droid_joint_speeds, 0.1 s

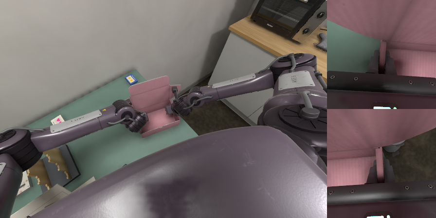R joints 59 63 -104 113 -22 -48 116, 446 -242 845, 52 -4 -85, -8 -100 0, 9. L joints 63 13 -101 91 -57 -56 151, 462 -33 860, 53 -4 -85, -8 -100 0, 10. Torso joints 821. Base. Head -26 60. Camera 111 -29 1515, 45 -22 -87, -43 -90 0

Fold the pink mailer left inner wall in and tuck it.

[0.00, 0.00, 0.00, 0.01, 0.01, -0.01, 0.00, 1.00, -0.04, 0.00, -0.02, -0.02, 0.05, -0.05, 0.02, 0.92, 0.000, 0.000, 0.000, 0.00, 0.00, 0.00]
